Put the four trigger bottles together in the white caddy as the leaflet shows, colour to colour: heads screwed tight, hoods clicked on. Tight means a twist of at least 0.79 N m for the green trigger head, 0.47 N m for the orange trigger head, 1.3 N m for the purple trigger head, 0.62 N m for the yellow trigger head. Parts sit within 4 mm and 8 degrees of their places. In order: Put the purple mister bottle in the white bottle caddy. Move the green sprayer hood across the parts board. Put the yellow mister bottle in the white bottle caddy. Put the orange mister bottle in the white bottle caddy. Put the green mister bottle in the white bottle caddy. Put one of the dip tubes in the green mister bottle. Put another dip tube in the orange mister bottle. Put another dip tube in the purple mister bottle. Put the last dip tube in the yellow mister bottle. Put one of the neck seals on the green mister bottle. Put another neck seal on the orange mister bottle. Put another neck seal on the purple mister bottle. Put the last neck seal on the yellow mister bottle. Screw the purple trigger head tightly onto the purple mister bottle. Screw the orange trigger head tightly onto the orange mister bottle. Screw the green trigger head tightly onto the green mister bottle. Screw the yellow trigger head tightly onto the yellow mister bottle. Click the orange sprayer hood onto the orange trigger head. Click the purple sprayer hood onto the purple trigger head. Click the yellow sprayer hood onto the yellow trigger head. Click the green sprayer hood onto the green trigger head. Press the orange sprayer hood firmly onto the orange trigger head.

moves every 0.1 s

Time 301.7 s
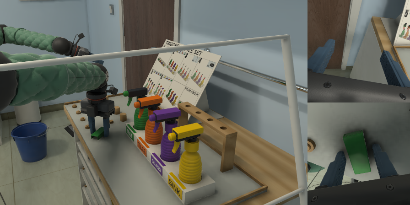C523 R449627472500600499592500462046e425537353 L431593613589540520523499403078e274565666

R499498499501500499460
R499499499501500500460
R499499498500500500460
R500499499500500500464
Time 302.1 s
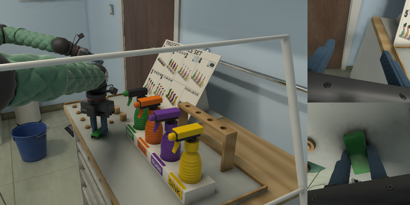C523 R449627472500600500592500462028e425537352 L431593613589540520523500403078e274565666

hold
R499490499500501500500e501496505
R499478499500503500500e498487502
R499463499500508500500
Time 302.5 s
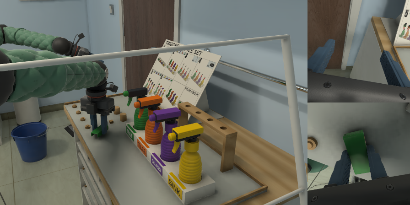C523 R449623472500600500592500460028e424534352 L431594613589540520523500403078e274565666

R498452499500513500500
R499444499500516500500
R502443499500516500500e492473503
R507446500499516500500e493472505
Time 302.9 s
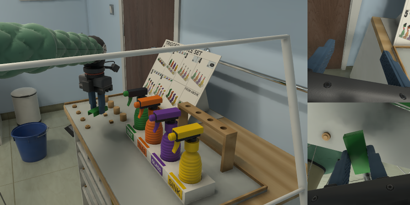C523 R449602472500600500582500442028e420524351 L431593613589540520523500403078e273565666

R512446502499518500500e495475509
R519453503500518500500e498481512
R526461503500519500500e500484514
R534468504500518500500e504488519
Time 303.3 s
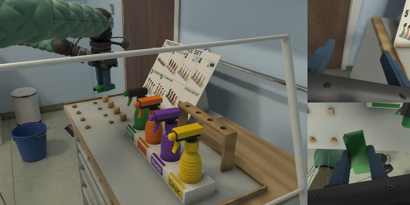C523 R457582473500600499563499423028e417514354 L431593613589540520523499403078e274565666

R541474506500517500500e508492524
R536486505500514500500
R523500502500512499500
R510506500500508499500
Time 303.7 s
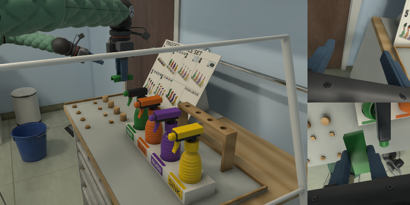C523 R472576475499600499545500411028e420512360 L432594613589540520523499403078e274564666

R502503499500504499500
R499499499
hold
hold
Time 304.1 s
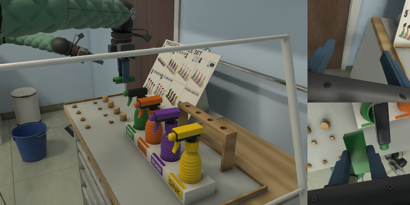C523 R472577475500600499542499409028e420512361 L431593613589540520523500403078e273564666

R503500496
R509500493
R514501490
R515501489
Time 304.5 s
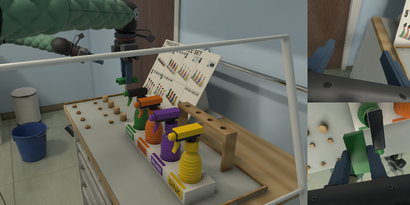C523 R476578473500600499542499409028e420513360 L431593613589540520523499403078e274564666

R515501489
R516500489500499500500
R514502490
R511504492
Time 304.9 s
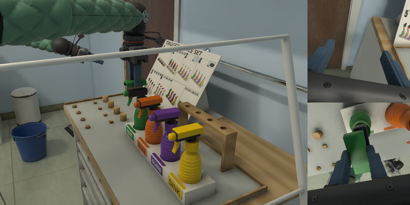C523 R483579469499600499543499410028e421515359 L431593613589540520523499403078e273564666

R506504495
R503501497
R500499498
hold
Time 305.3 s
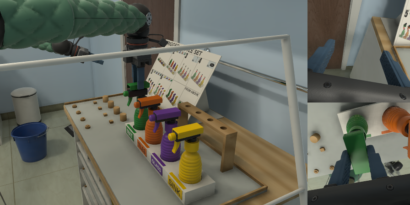C523 R485580468499600499543499410028e421516359 L431593613589540520523499403078e273564666

hold
R499500499
R499502499
R499504499
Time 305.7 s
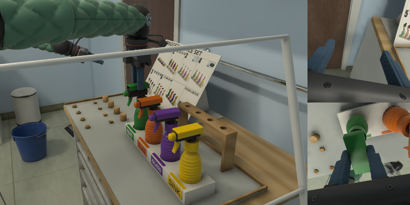C523 R485581468500600499543499410028e421517359 L431593613589540520523499403078e273564666

R499505499
R499505499e503503505
R499505498501500501500e503503505
R498504498e504504505
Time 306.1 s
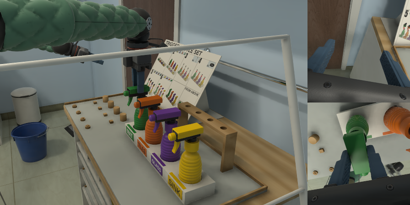C523 R485584468499600500543500410028e421517359 L431593613589540520523499403078e273565666

R498504498e505507505
R499505499e505506506
R499506499
R499499499500500500500
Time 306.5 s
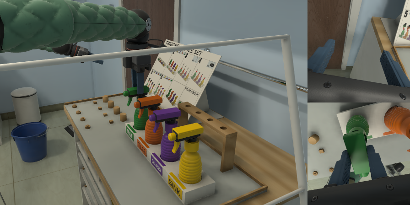C523 R484584468500600500543500410028e421518358 L431593613589540520523499403078e274564666

hold
hold
hold
hold
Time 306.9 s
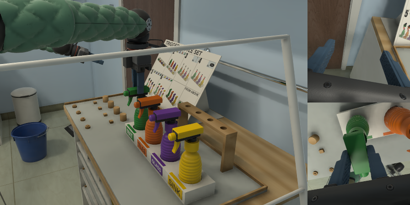C523 R485584468499600500543500410028e421518358 L431594613589540520523499403078e274565666

hold
R499499499500500500532
hold
hold
hold
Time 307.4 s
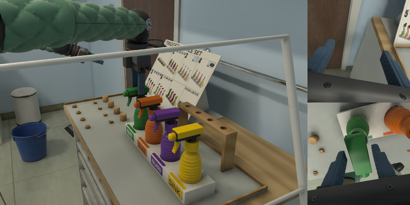C523 R485584468499600500543500410054e421518358 L431593613589540520523499403078e273565666

hold
hold
R499494498
R499484498
